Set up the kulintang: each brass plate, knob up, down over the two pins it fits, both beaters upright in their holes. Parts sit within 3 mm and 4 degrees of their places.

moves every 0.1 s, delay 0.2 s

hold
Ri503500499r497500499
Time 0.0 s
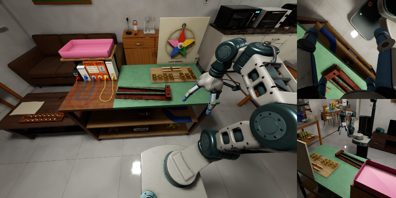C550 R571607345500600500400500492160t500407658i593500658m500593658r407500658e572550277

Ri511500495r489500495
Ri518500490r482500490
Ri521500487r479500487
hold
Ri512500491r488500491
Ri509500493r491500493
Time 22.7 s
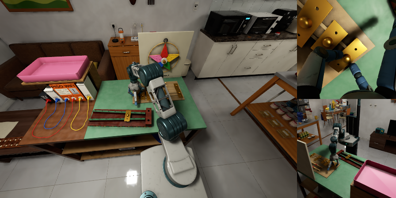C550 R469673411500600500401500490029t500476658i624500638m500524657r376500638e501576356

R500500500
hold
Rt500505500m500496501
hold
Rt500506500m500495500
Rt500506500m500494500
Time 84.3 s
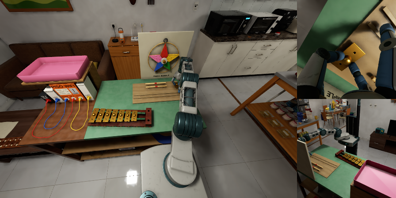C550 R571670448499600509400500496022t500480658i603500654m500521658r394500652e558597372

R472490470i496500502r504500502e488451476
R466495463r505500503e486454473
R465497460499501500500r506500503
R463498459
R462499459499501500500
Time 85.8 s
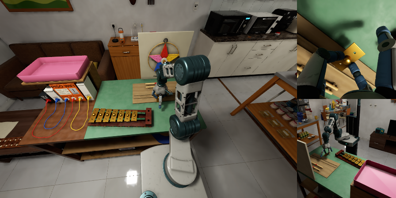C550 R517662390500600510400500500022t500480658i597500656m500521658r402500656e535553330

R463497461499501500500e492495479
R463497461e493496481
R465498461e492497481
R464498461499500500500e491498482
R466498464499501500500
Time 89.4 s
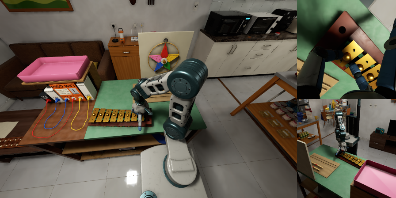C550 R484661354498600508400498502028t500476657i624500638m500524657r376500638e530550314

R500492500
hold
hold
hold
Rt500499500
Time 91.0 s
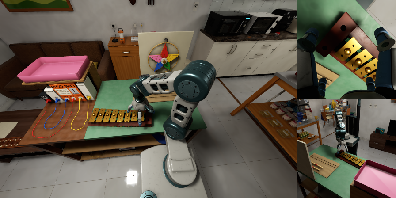C550 R484656354498600508400498502160t500407658i593500658m500593658r406500657e532550313

R505493516t500511499i490500499m500490499r511500499
R506492518t500511499i490500499m500490499r510500499
R505493516t500511500i489500500m500489500r512500500
R504495512t500513500i489500500m500488500r512500500
Rt500513500i488500500m500488500r513500500
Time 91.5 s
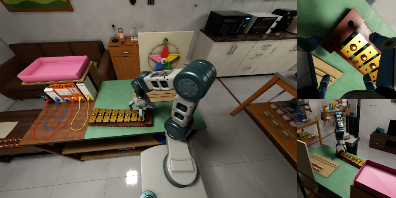C550 R486653360498600508400498502134t500424657i578500658m500578657r423500657e533550314

R501499502t500512500i489500500m500488500r512500500
Rt500512500i489500500m500488500r512500500
Rt500512500i488500500m500488500r512500500
Rt500512500i488500500m500488500r512500500
Rt500512500i488500500m500488500r512500500
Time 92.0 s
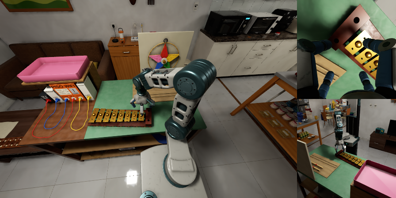C550 R487652364498600508400498502094t500446657i560500658m500558658r442500657e533550315

Rt500512500i488500500m500488500r512500500
R499500502500501500500t500512500i488500500m500488500r512500500
R497499507500505500500t500512500i487500500m500488500r512500500
R494497515500511501500t500505500i487500500m500488500r512500500
R491496524500517501500t500504500i489500500m500494500r505500500
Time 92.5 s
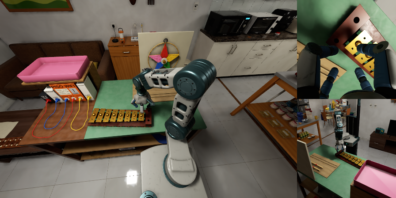C550 R487652364498600508400498503057t500465658i542500658m500541658r460500658e532550316

R490496534499523502500i494500500m500494500r505500500
R489497542499529502500t500503499i497500499m500497499r503500499
R492498550500534502500t500506498i493500497m500491497r509500497
R495500556500538503500t500501500i499500500m500498500r502500500
R501502561500542504500t500499501e478516537
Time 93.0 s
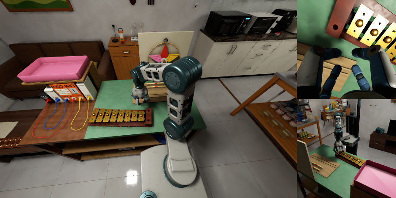C550 R482650381499600507410496543040t500471657i530500657m500530657r470500657e521553328

R508504564500544504500t500497501e481520539
R515507563500545503500e487524540
R523510561500545503500e493527540
R529513557501545503500e498528537
R533515550501543503500e502529533
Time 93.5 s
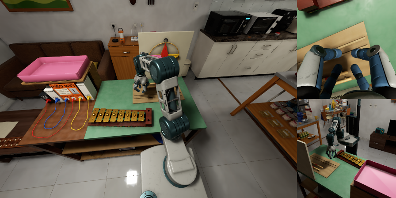C550 R485651411499600506461494592038t500471657i529500658m500529657r472500657e513562345

R536515542501540502500e506529529
R537515535501536502500e509527523
R535514527501531502500e509525518
R531513520501526502500e509521513
R525510514501520501500e507517509
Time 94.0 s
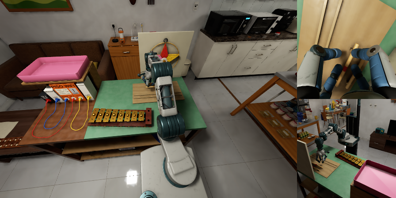C550 R504660437499600506541495591039t500471657i529500658m500529657r472500657e516581364

R517507509501513500500
R508504504501507500500
R503501501
hold
hold
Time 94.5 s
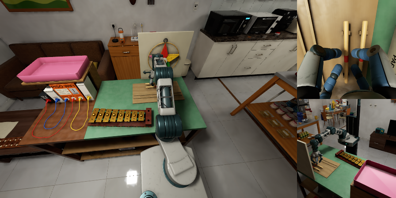C550 R514664443499600507565495576039t500471657i529500658m500529657r472500657e519586367

hold
R499508500
R499516500500499500500
R499521501
R499521501
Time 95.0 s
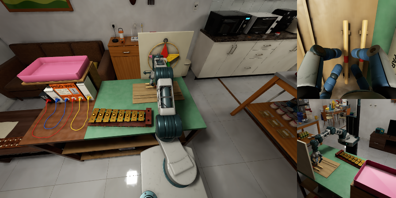C550 R514667443499600507564495577039t500471657i529500658m500529657r472500657e518587368

R499518501
R500514501
R500508501
hold
hold
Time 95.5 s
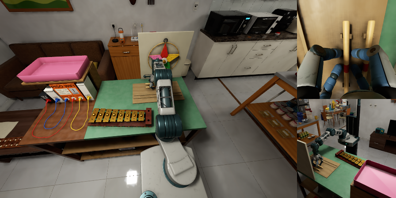C550 R513676443499600507564495577039t500471657i529500658m500529657r472500657e518591369

hold
Rt500505500i495500500m500495500r505500500
hold
Rt500505500i495500500m500495500r505500500
Rt500505500i495500500m500495500r505500500
Rt500505500i495500500m500495500r505500500
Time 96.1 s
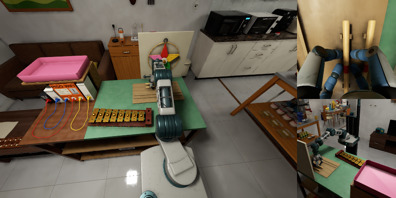C550 R513676443499600507564495577031t500475657i525500658m500525658r475500657e518591369

Rt500505500i495500500m500495500r505500500
Rt500501500i499500500m500499500r501500500
Rt500503498i495500497m500494497r505500497
Rt500506497i490500495m500490495r510500495
Rt500509496i487500494m500487494r513500494
R500495500t500507497i490500496m500490496r510500496
R500487500t500505498i493500497m500493497r508500497
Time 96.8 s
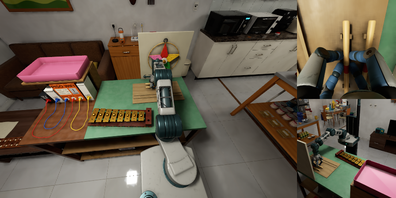C550 R513676443499600507564495577022t500479657i520500657m500520657r480500657e518591369

R500481496500500502500
R500478490500500506500m500492496r508500496
R501480482500501511500
R501483474500502515500
R501485469500503518500t500506497i491500496m500491496r510500496
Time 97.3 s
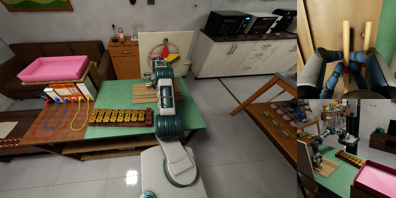C550 R513669441496600507564497577021t500480657i520500657m500520657r480500657e520585367

R500486468500503519500t500507497i490500495m500489495r511500495
R500486469500502520500i489500495
R500486469500502520500
R501486468500503520500
R500487468500503519500
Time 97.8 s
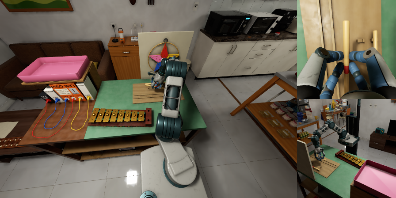C550 R512661426466594510565516574021t500480657i520500657m500520657r480500657e532571356

R500487469500502519500
R500487469500502520500
R500487469500502520500e521499489
R500487469500502519500
R498488469500502519500
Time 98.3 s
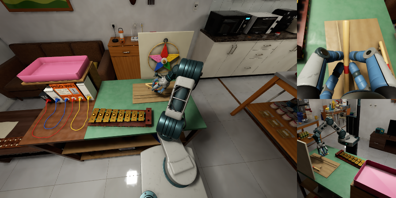C550 R511653410437577513560537571021t500480657i520500657m500520657r480500657e544565348

R500488469501502519500
R500487469501502519500
R499487469500502519500
R499488469500502519500
R499488469500502519500
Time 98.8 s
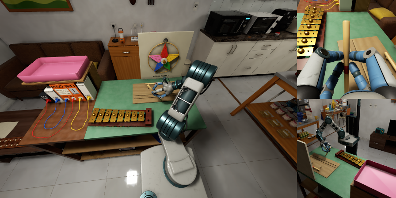C550 R510645392414548518546555570021t500480657i520500657m500520657r480500657e557566342

R499487469501502519500
R499487469501502519500
R499488471500502518500
R499490474500501516500
R499493479500500512500
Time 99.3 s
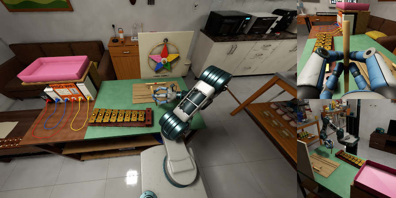C550 R509638377405520523530566569021t500480657i520500657m500520657r480500657e570571338

R499498486500500508500
R499501493500500504500t500506497i492499496m499491495r510499495
Rt500505498i493499497m499493497r508499497
R500500499500499500500m499493497
Rm499493497
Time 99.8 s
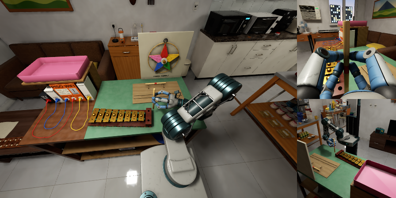C550 R509634368403500525518571568021t500480657i520500657m500520657r480500657e580577335

Rm499492497r508499496
R497501499
R492501497
R488501495500500501500
R484502493e490502497
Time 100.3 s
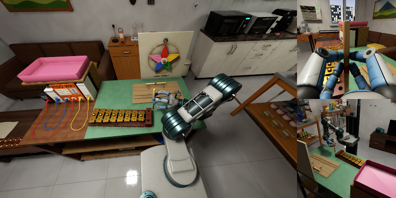C550 R508634368403500525518571569021t500480657i520500657m500520657r480500657e580577335

R484502493e488501494
R486501494e489500496
R492502496e495502498
R498505499e496505498
R500507500e501508500
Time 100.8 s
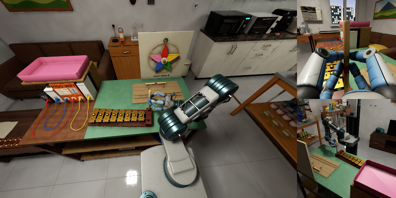C550 R501633364403500525517571569021t500480657i520500657m500520657r480500657e575576333

R500509500e504509502
R500511500500500501500e504511502
R500513499
R499515499i493499497m499492496r509499496
R501514501i493499497m499492496r508499496
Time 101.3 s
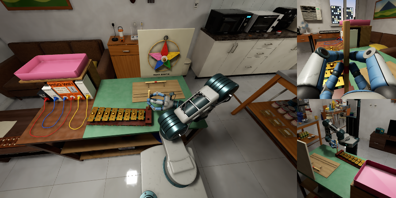C550 R500637364403499525516571569021t500480657i520500657m500520657r480500657e576581334

R500510500t500506497i492499496m499491496r509499496
R499507500t500505498i493499497m499492497r508499497
Ri493499497m499492497r508499497
R501501500i493499497m499492496r508499496
Ri493499497m499492496r508499496
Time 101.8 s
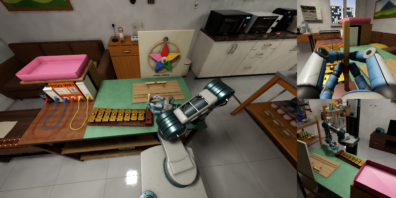C550 R500643364403498525516571569021t500480657i520500657m500520657r480500657e578585335

hold
hold
Rt500503499i497500499m499496499r504500499
Rt500499500i499500500m500500501r500500501
Rt500498500i502500500m500502500r498500500
Rt500496500i504500500m500504500r496500500
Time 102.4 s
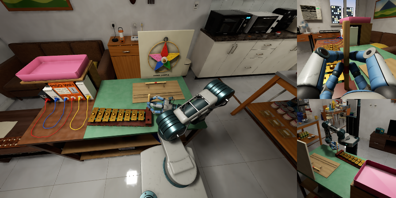C550 R500643364403499525517571569022t500479657i520500657m500520657r479500657e578586335

Rt500490500i511500500m500511499r489500499
Rt500488500i512500500m500512500r488500500
Rt500493500i508500500m500508500r492500500
Rm500503500r497500500
hold
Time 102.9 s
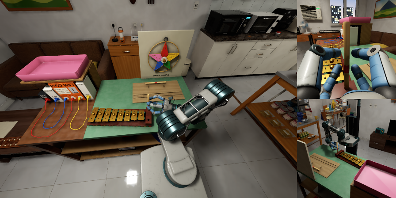C550 R500643364403499525517571569046t500467657i532500658m500532658r467500658e578585335

hold
R504500499
R512500497
R519500495
R524500494
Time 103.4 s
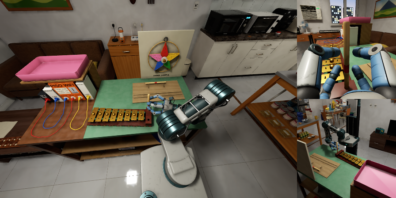C550 R503643363403499525517571569046t500467657i533500658m500533657r467500657e580585334

R523500494
R520500495
R513500496
R506500498
hold
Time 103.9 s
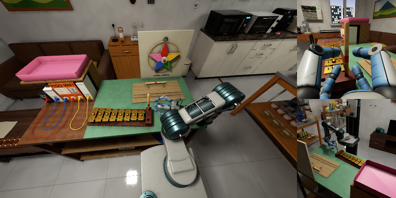C550 R513643361403499525517571569046t500467657i533500658m500532657r467500657e586585329

hold
hold
hold
R501501504500500498500t500504500i496500500m500496500r504500500
R503501510500500495500t500503499i495500499m500495499r505500499
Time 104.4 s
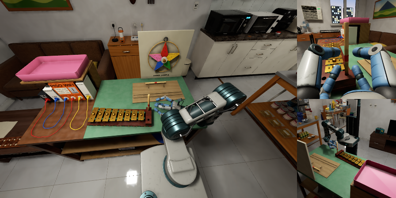C550 R514643360403499525517571569046t500467657i533500658m500532657r467500657e586585329

R502503519500499490500t500503500i497500500m500497500r503500500
R500504526500499487500t500502499i496500499m500496499r503500499
R499504532500499484500t500499500i501500500m500501500r499500500
R499504536501499483500t500500501i501500500m500501500r500500501
R498505538501499482500t500500501m500501501
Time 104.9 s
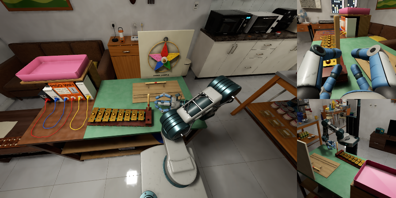C550 R514645369404514523526568569038t500471657i528500657m500528657r472500657e580579334

R498505538501500482500
R498505537501500482500
R499505537501500482500
R499505538501500482500
R498505538501500481500
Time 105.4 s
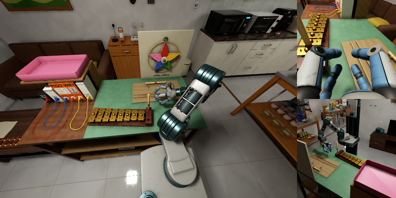C550 R514649391414548520547553571039t500471658i529500657m500529658r471500658e559568342

R498506538501499481500
R497506538501499481500
R498506538501500481500
R498505537501500482500
R498505537501500482500e474501513
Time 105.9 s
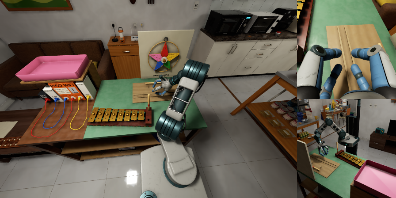C550 R513653411435573519560534573039t500471658i529500657m500529658r471500658e545566347

R498506538501499481500
R497507537501499481500
R498507537501499481500
R499506538501500481500
R498506537501499481500
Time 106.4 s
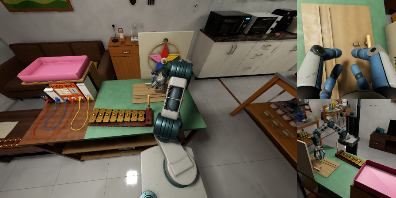C550 R513658431461590519566512575039t500471658i529500657m500529658r471500658e533572355

R497507537501499481500
R498508537501499481500
R498509531501500484500
R498512523501500487500
R500514513501500492500
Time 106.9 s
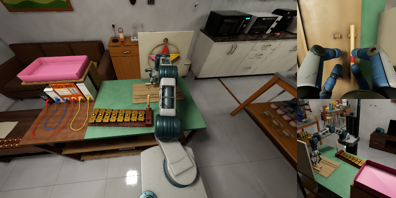C550 R512662450491598519564491576039t500471658i529500657m500529658r471500658e521586367

R500515505
R502510501
hold
R500500500
hold
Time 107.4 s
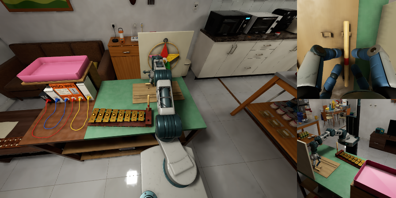C550 R512668454498598520564486576039t500471658i529500657m500529658r471500658e518592370

R500501500
R500505501
R500510502499500500500
R500514503
R500515503499500500500
R499513502
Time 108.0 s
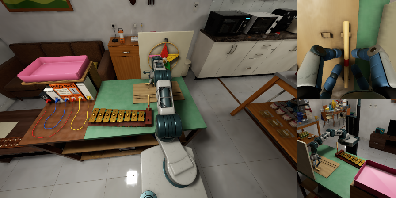C550 R512670454498598519564486576039t500471658i529500657m500529658r471500658e518595371

R500510502
R501506501
R500502501
Rr499500500
hold
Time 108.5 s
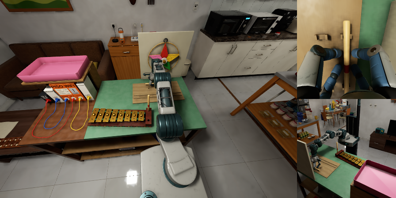C550 R512675455498598519564487576039t500471658i529500657m500529658r472500658e518598373

Rt500505500i496500501m500494500r505500500
Ri496500500
Rt500505500i495500500m500494500r505500500
R500501500t500505500i495500500m500494500r505500500
Rt500505500i495500500m500494500r505500500
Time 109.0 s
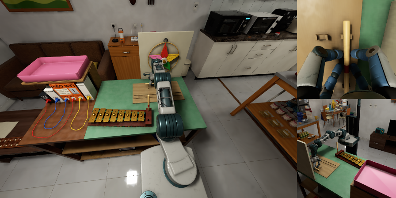C550 R512675455498598519564487576030t500476658i526500658m500524658r475500658e519599373

Rt500505500i495500500m500499499r505500500
Rt500499500i495500500m500500499r500500499
Rt500503498i496500498m500493497r504500498
Rt500506497i492500496m500487495r509500496
Rt500509496i488500493m500484493r513500494
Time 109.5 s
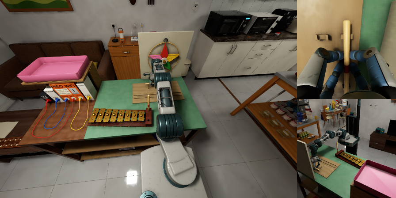C550 R512676455498598519564487576024t500479658i522500658m500522658r479500657e519598372

R500499500
R500491500i489500495m500486494
R501483498
R504478491499500504500
R508478481498499508500
R514481469498499513500
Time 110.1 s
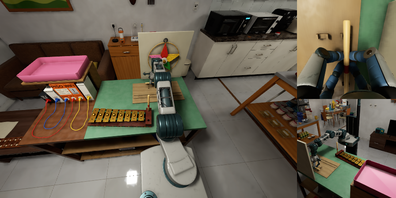C550 R512672455498598519564487576020t500481657i520500657m500520658r480500657e519596372

R516484460497499517500
R516485456496498519500
R516486455496498519500
R514486455496498519500
R512486456496499519500e533489485
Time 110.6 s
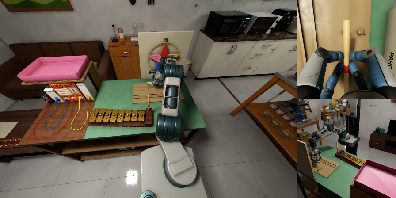C550 R518662436472595514563507578020t500481657i520500657m500520658r480500657e535575360

R511486457495498519500e532494486
R508487457495498519500
R507487456496498520500
R505487456496498520500
R502487456496498519500
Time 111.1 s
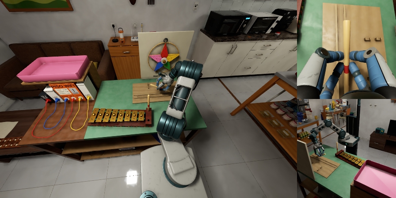C550 R523655415445583508555529578020t500481657i520500657m500520658r480500657e547570353

R499487457496498519500
R496487457496498519500
R494487458496498519500e527499493
R492487458496498519500
R490488457496498519500
